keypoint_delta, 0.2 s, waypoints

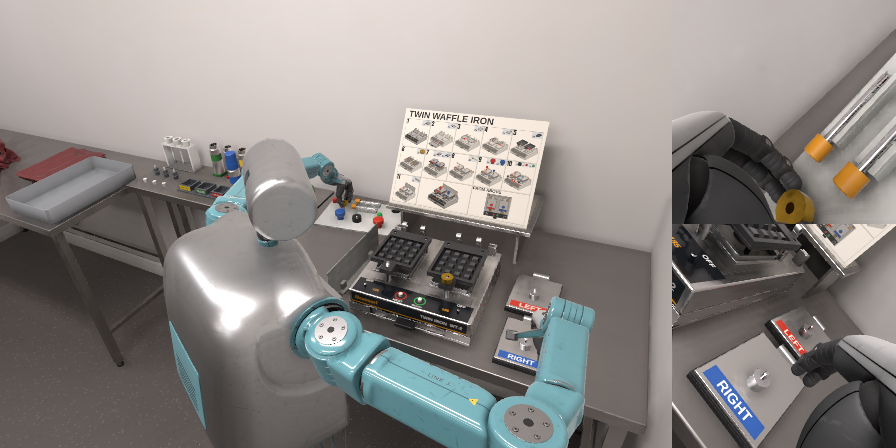R 358 796 688, 1 100 0, 29 0 96, 96, tips 15 -24 117, 21 117 118, 4 117 118. L -45 884 1531, 0 100 -1, -49 -1 -87, 26, tips 16 -27 124, 24 -68 125, 7 -68 125. Base. Camera 909, -5 54 84, 100 9 0

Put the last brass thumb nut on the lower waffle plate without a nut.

R500500500t499501500i500500500m500501500 L500500500510501518490500483t501485495i499507498m499508497 B500500500
